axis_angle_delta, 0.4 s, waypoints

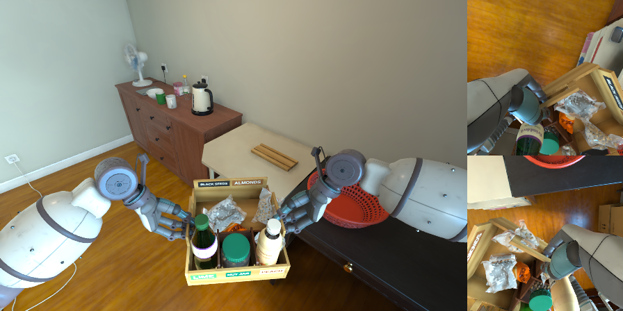R 574 -65 1003, -21 85 -48, 9 -47 -88, 4, tips 20 52 151, 29 75 154, 5 78 154. L 518 196 1007, 19 -86 -47, 11 -46 88, 6, tips 20 -49 152, 28 -74 153, 4 -76 153. Base. Head 8 36. Camera 147 12 1541, 80 11 -59, 14 -99 0

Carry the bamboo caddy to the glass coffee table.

right position: 0.1 -0.4 0.6; rotation: 0.55 0.61 -0.57 0.5; gripper: 0.0; thumb: 0.6 2.5 -1.1; index: 0.0 -2.1 -0.9; middle: 0.1 -1.3 -0.5
left position: -0.1 0.4 0.6; rotation: -0.80 -0.38 0.47 0.3; gripper: 0.0; thumb: 0.3 -2.3 -0.9; index: 0.1 2.1 -0.9; middle: 0.1 1.3 -0.6
base: 0.1 0.1 0.7
